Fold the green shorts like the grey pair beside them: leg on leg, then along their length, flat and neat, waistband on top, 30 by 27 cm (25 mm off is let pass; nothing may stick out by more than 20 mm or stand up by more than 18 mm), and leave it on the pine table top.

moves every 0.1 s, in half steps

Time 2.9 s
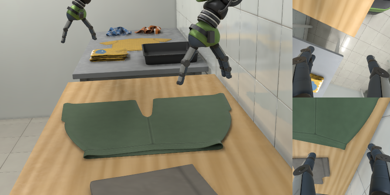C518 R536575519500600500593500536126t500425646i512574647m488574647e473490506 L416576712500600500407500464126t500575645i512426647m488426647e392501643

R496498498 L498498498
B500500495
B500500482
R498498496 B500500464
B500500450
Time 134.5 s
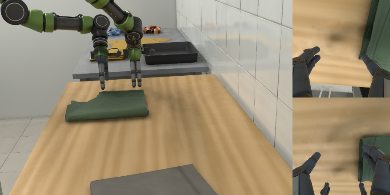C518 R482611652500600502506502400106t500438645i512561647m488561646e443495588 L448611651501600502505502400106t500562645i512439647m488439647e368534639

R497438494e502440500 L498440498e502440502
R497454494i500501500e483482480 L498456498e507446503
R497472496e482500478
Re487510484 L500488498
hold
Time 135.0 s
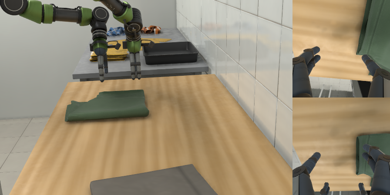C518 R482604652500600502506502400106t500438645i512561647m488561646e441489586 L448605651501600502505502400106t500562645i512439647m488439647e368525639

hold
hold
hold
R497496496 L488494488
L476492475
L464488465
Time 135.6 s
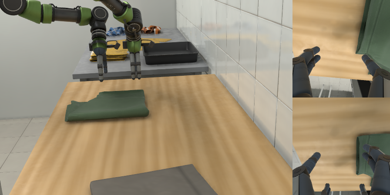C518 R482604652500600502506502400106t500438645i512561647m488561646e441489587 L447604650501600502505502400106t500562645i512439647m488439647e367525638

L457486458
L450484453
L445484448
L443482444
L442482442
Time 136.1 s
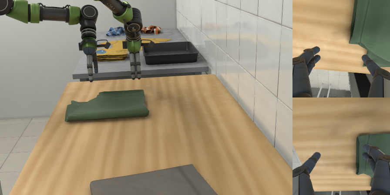C518 R482604652500600502506502400106t500438645i512561647m488561646e442489587 L437601641501600502505502400106t500562645i512439647m488439647e355524635

L442480442498498502500
L443482444
L445482448
L447484450500500500500
L455486457
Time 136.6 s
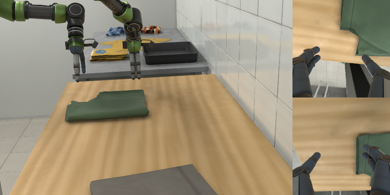C518 R482604652500600502506502400106t500438645i512561647m488561646e442489587 L426598630500600502506502400106t500562645i512439647m488439647e342521635

L460488462
L474492474
L486494486
hold
hold
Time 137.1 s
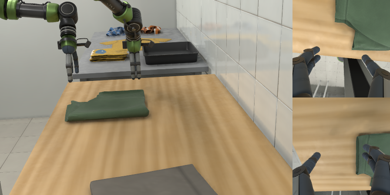C518 R482604652500600502506502400106t500438645i512561647m488561646e442489587 L421596625500600502506502400106t500562645i512439647m488439647e336520637

hold
hold
R496498501
R490498504e486520490
R483498509502498502500e477532483
R478498512e470540478
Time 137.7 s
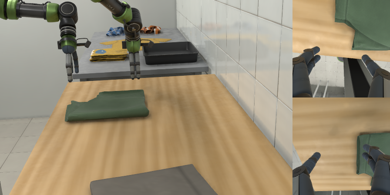C518 R481604653500600502506502400106t500438645i512561647m488561646e440491585 L421596625500600502506502400106t500562646i512439647m488439647e336519637

R470498513502496502500
R465494512
R459490509502498502500
R454484501
R450480494
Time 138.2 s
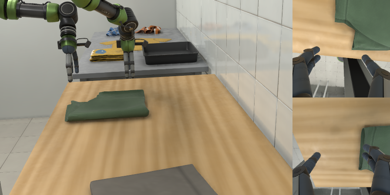C518 R474603656499600503508503400106t500438645i512561647m488561646e430502579 L421596625500600501506502400106t500562645i512439647m488439647e336519637

R451476487500500500500
R453474483498502498500
R456472481
R462474480498504498500
R471478480
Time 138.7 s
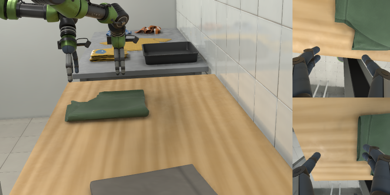C518 R466598653499600502507502400106t500438645i512561647m488561646e419513568 L421596625500600502506502400106t500562645i512439647m488439647e336519637

R479484485
R488490490
hold
hold
hold
R498498498
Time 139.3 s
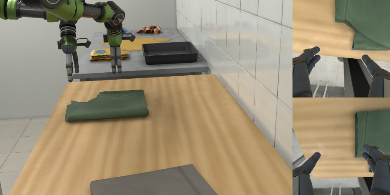C518 R463596651499600502506502400106t500438645i512561647m488561646e416515565 L421596625500600502506502400106t500562645i512439647m488439647e337519637

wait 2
R498500498
L500502498
R500502498
R500502498 L500504498
R500502498e500506500 L498504498e500506500
R498504498e498510500 L498504498e500508500
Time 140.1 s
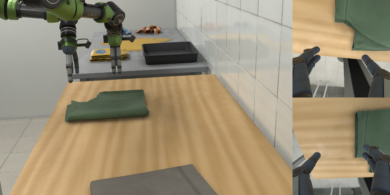C518 R463597651499600502506502400106t500438645i512561647m488561646e417515565 L421597625500600502506502400106t500562645i512439647m488439647e337520637

R498504498e498510500 L498504498e500510500
R498504498e500508500 L498504498e500508500
R500506498e500508500 L498506498e500508500
R500506498e500508500 L498508498e500508500
R500508498e500508500 L500508498e502510500
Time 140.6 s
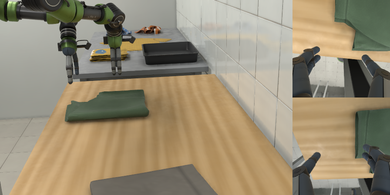C518 R463598651499600502506502400106t500438645i512561647m488561646e416517565 L421598625500600502506502400106t500562646i512439647m488439647e336521637

R498508498e500508500 L500508498e502510500
R498508498e500510500 L500508498e502510500
R498508498e500510500 L498508498e500510500
R498508498e500510500 L498510498e500512500
R498510498e500510500 L498510498e500512500
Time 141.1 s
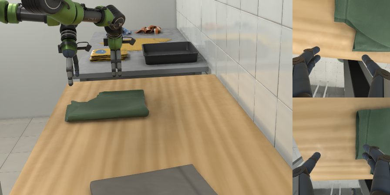C518 R463600651499600502506502400106t500438645i512561647m488561646e416519565 L421600625500600502506502400106t500562645i512439647m488439647e336523637

R500510498e500512500 L500512498e502512500
R500512498e500512500 L500512498e502512500
R500512498e500512500 L500512498e502514500
R498512498e500512500 L498512498e500514500
R498512498e500514500 L498512498e500514500
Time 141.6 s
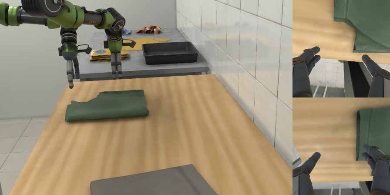C518 R463603651499600502506502400106t500438645i512561647m488561646e416522565 L421603625500600502506502400106t500562646i512439647m488439647e337526637

R498512498e500514500 L498512498e500514500
R498512498e500514500 L498512498e500514500
R500512498e500514500 L498512498e502514500
R500512498e500514500 L500514498e502514500
R500512498e500514500 L500514498e502514500
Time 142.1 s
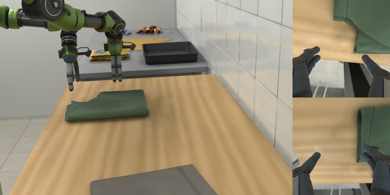C518 R463606651499600502506502400106t500438645i512561647m488561646e416525565 L421606625500600502506502400106t500562645i512439647m488439647e336529637

R500512498e500514500 L500514498e502516500
R498514498e500514500 L498514498e500516500
R498514498e500514500 L498514498e500516500
R498514498e500514500 L498514498e500514500
R498514498e500514500 L500512498e502514500
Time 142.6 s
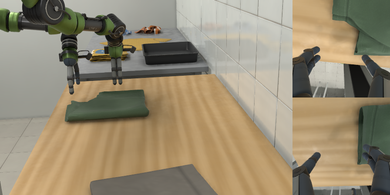C518 R463609651499600502506502400106t500438645i512561647m488561646e416527565 L421609625500600502506502400106t500562645i512439647m488439647e337532637

R500512498e500514500 L500512498e502514500
R500512498e500514500 L500512498e502514500
R500512498e500514500 L498514498e500514500
R498512498e500514500 L498514498e500514500
R498512498e500514500 L498514498e500514500
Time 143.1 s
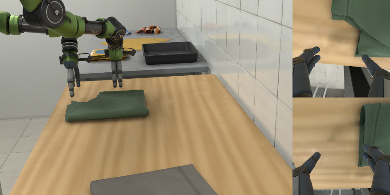C518 R463611651499600502506502400106t500438645i512561647m488561646e416530565 L421612625500600502506502400106t500562645i512439647m488439647e337535637

R498512498e500514500 L498512498e500514500
R500512498e500512502 L498512498e502514500
R500510498e500512502 L500510498e502512500
R500510498e500510502 L500510498e502512500
R498510498e500510500 L500510498e502512500
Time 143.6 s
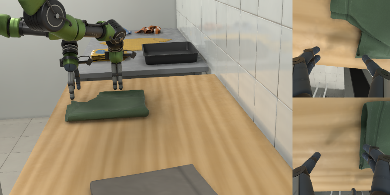C518 R463614651499600502506502400106t500438645i512561647m488561646e416533565 L421614625500600502506502400106t500562646i512439647m488439647e337537637

R498510498e500510500 L498510498e500512500
R498508498e500510500 L498510498e500512500
R498508498e500510500 L498508498e500510500
R500508498e500510500 L500508498e502510500
R500508498e500508502 L500508498e502510500
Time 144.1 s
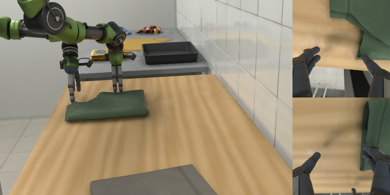C518 R463616651499600502506502400106t500438645i512561647m488561646e416535565 L421616625500600502506502400106t500562645i512439647m488439647e336539637

R500506498e500508502 L500508498e502508500
R500506500e500506500 L498506498e500508500
L498506498
R498504498
R498504498 L500504498
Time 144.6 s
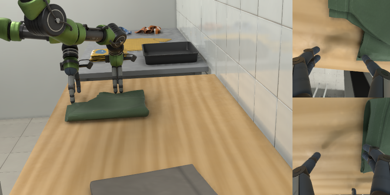C518 R463617651499600502506502400106t500438645i512561647m488561646e416536565 L421618625500600502506502400106t500562645i512439647m488439647e336541637

L500504498
R498502498
Re498506498 L498502498e500506500
L498502498
R500500498
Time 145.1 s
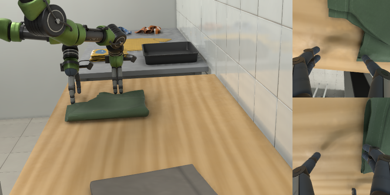C518 R463618651499600502506502400106t500438645i512561647m488561646e416537565 L421618625500600501506502400106t500562645i512439647m488439647e337541637

hold
R500500498
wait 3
R498502498 L500502498
R498504498
R498506498 L498504498
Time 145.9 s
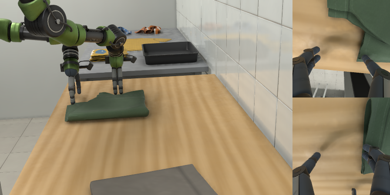C518 R463619651499600502506502400106t500438645i512561647m488561646e417537565 L421619625500600502506502400106t500562645i512439647m488439647e337541637

L498504498
R500506498 L498506498
R500506498 L498506498
R500506498 L500506498
R498506498
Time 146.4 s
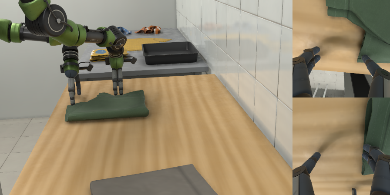C518 R463620651499600502506502400107t500438645i512562646m488561646e417537566 L421620625500600501506501400106t500562645i512439647m488439647e337541637

Ri500499500
hold
L498502500
hold
Rm500499501
L498502498
hold
L500504498
Rm500498501
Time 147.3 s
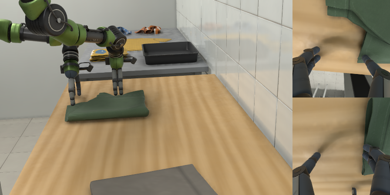C518 R463620651500600501506501400107t500438645i512562646m488562647e417536566 L421620625500600501506501400106t500562645i512439647m488439647e337542637

Ri500498501
hold
Rm500498500
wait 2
R497500496 L498496498
R497492496 L498490498
R499484496i500499500 L498482498
R499478496504502499500 L500476498
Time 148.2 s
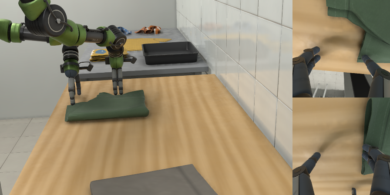C518 R463619651499600501506501400106t500438645i512560647m488561647e417537566 L421619625500600501506501400106t500562645i512439647m488439647e337542637

R499472494 L499472496502500500500
R497470494i500501500m500501500 L499470496
R499470492 L499470494504500499500
R498472490502500500500 L499470494
R498474488 L501474494
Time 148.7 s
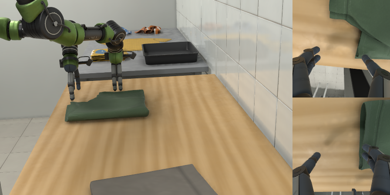C518 R463614650500600503505503400106t500438645i512561647m488561647e415538563 L421614624500600503506503400106t500562645i512439647m488439647e335541638

R500476488 L501476492502500502500
R499480480 L500480488
R500482472 L501484482
R499486454 L503486469
R500486433 L507488456
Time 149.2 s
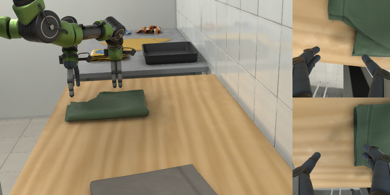C518 R463610646500600503505503400106t500438645i512561647m488561647e413541558 L422610622499600504506504400106t500562645i512439647m488439647e336541640

R500490411 L509488444
R499490395 L510490434
R500492385 L509492428
R500494383 L508494426
R499496381500500500500 L510496425
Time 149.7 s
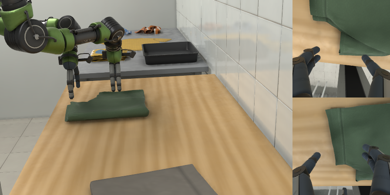C518 R464608626500600504505504400106t500438645i512561647m488561647e405545544 L424608609499600504506504400106t500562646i512439647m488439647e340542646

R499500381 L512500423
R499502377 L512504421
R498506375 L511506419
R499508379 L510506423
R499510391 L509508432
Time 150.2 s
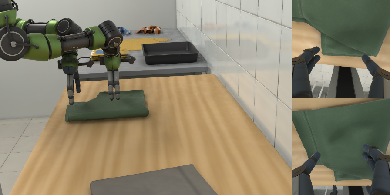C518 R464609601500600504505504400106t500438645i512561647m488561647e394547532 L427609594499600504506504400106t500562646i512439647m488439647e350545649

R499510415 L508510446
R497510440 L504512463
R498512464 L500512478
R498514476 L500514488
R498512488 L499512492
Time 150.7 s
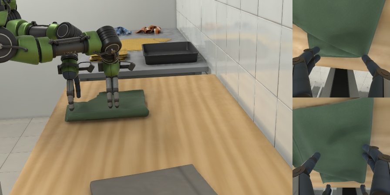C518 R464611589500600504505504400106t500438645i512561647m488561647e389547529 L428611586499600504506504400106t500562646i512439647m488439647e355546647

hold
hold
hold
R500504498 L500504498
R500508498 L500508498
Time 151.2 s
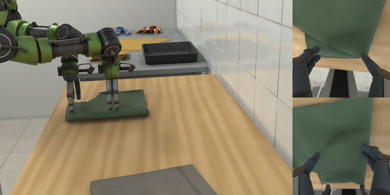C518 R464612588500600504505504400106t500438645i512561647m488561647e388547529 L428612585499600504506504400106t500562646i512439647m488439647e355546647

R499514496 L499514496500500498500
R499516496 L499518496
R497518494 L497520496
R497520494 L497520496
R499518494 L499518496
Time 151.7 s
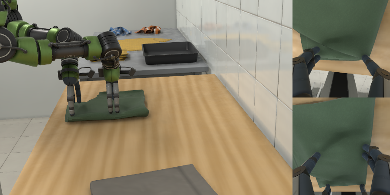C518 R464616587500600504505504400106t500438645i512561647m488561647e389547529 L428616585500600504506504400106t500562645i512439647m488439647e356546647

R499516496498498500500 L499516496
L499510496498500500500
hold
L498502500
Lt500501500
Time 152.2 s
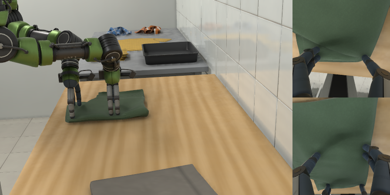C518 R464618587500600502506502400107t500438645i512561647m488562646e389547530 L428618584500600503506503400106t500562645i512439647m488439647e356546647

Ri500501499
hold
Rm500499500
Rm500498501
L500502500
R498504498 L500504500t500499500
L500506500
L498506498
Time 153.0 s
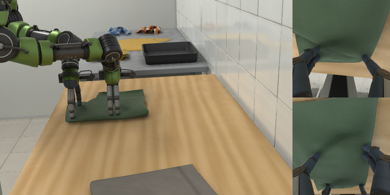C518 R464618586500600502506502400107t500438645i512562646m488562647e390547530 L428619584500600503506503400106t500562645i512439647m488439647e356546647

Ri500499500m500497500 L498506500
hold
L498504500
R498504500i500500501 L498504500502500500500
hold
Rm500498501
hold
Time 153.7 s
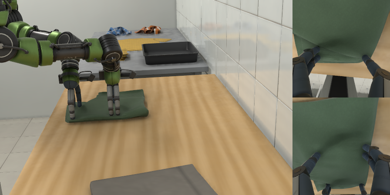C518 R464618587500600502506502400106t500438645i512561647m488562646e390547530 L428619584500600502506502400107t500563645i512439647m488439647e356546647

Rm500497501
hold
Rm500497501
Ri500501500 Lt500499501
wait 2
Rm500497501 Lt500498501
hold
Lt500498500
R496498499 L498498500
R496490499 L498490500
R498484498504502499500m500497501 L498480500
R498476500i500501499 L498472500
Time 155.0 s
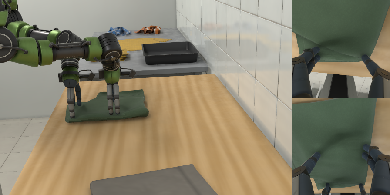C518 R464616586500600503506503400106t500438645i512561647m488560647e389547529 L428617584500600502506502400105t500561646i512439647m488439647e356546647

R500474500 L500470500
R500472500i500500499 L502470500502500502500t500501500
R506474501502500500500m500501499 L506474499
R514478502m500502499 L514476500
R525482502 L520480501
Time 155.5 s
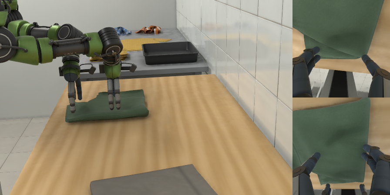C518 R466611587500600504505504400106t500438645i512561646m488560647e389547529 L430612584499600503506504400106t500562646i512439647m488439647e357546646

R531486501i500500501 L527484502
R535492501m500501500 L531492501
R537498502 L535500501
R535506503 L533508501
R531514503 L529514502
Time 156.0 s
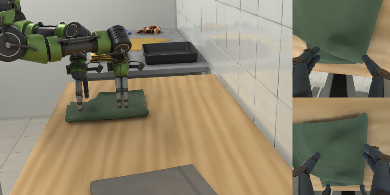C518 R473611587500600504505504400106t500438645i512561647m488561647e395547532 L436611585499600504506504400106t500562646i512439647m488439647e361547643

R523512502 L520512501
hold
R504502499 L504504501
hold
hold
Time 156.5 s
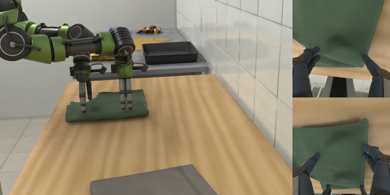C518 R475612587500600504505504400106t500438645i512561647m488561647e397547533 L438613585499600504506504400106t500562646i512439647m488439647e363547642

R498500500
hold
hold
hold
R498500502
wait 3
R498502500 L498504500
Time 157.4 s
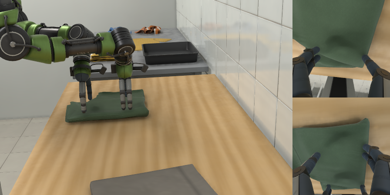C518 R475613588500600504505504400106t500438645i512561647m488561647e398547533 L439613585499600504506504400106t500562646i512439647m488439647e363547642

R498506498 L498508498
R500512498 L500512498500500498500
R500514498498500500500 L500516498
R502516498 L502518500
R502516500 L500518500
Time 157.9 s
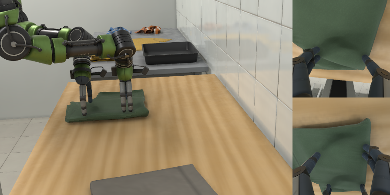C518 R476615587500600503505503400106t500438645i512561647m488561647e398547534 L439616585500600504506504400106t500562646i512439647m488439647e363547642

R500516500 L500516500
R500512500 L500514498
R500508500 L500510498
hold
L498502500
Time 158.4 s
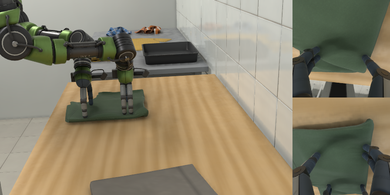C518 R476617587500600503505503400106t500438645i512561647m488561647e399547534 L439618584500600503506503400106t500562646i512439647m488439647e364547641

hold
hold
Ri500500499 L498502500
R498502498 L498504500
R498504498
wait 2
R500502500 L498504500t500499500
Ri500499501
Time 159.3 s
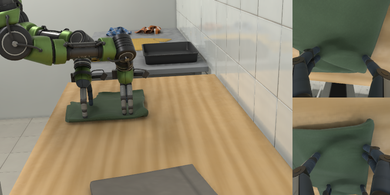C518 R476618587500600503505503400106t500438645i512561646m488561647e399547534 L439618585500600503506503400107t500563645i512439647m488439647e364547641

R498504500 L498504500
hold
Rm500501500 L498504500
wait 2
R500492500 L498496500
R500482498 L498488500
R500472498 L498480500
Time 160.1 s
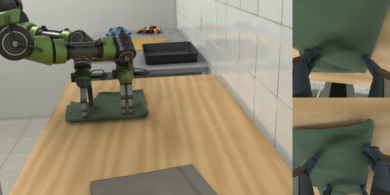C518 R476617587500600503505503400106t500438645i512561647m488561647e399547534 L439618585500600503506503400107t500562645i512439647m488439647e363547641

R500468500 L500476500
R502468500 L504474499t500499500
R506470501500498500500 L506474501
R516474501i500501500m500499500 L516476501t500501500
R529478502 L527480502t500501500
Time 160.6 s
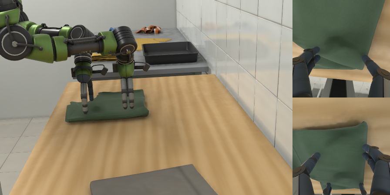C518 R477611587500600503506503400106t500438645i512561647m488562647e399547534 L440613585500600503506503400106t500561645i512439647m488439647e364547641

R537486502 L537486502
R541494502 L541494502
R541502502 L543502501
R539510502 L539510502
R529516502 L529516502
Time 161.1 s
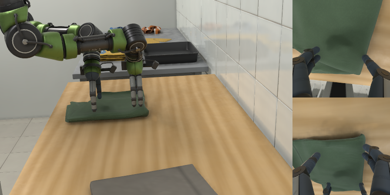C518 R485611588500600503506503400106t500438645i512561647m488561647e406546537 L448613585500600503506503400106t500562645i512439647m488439647e370547638

R518522501 L517520503
R508524501 L508522501
R502524500 L502524502
R500524500 L500522500
R500522500 L500520500
